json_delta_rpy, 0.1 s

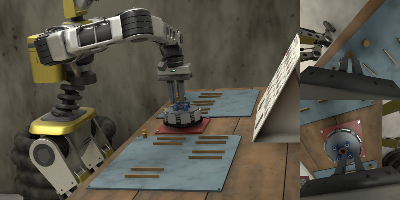R 363 23 86, 0 0 -100, -100 -1 0, 24. L 282 320 33, 0 0 -100, 86 51 0, 12. Base. Camera 801 -1585 471, -31 93 -22, 95 29 -10

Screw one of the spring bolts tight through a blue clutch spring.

{"right": {"position": {"x": -0.5, "y": -0.9, "z": 10.0}}, "left": {"position": {"x": 0.1, "y": -0.2, "z": 10.8}, "grip": 0.07}}
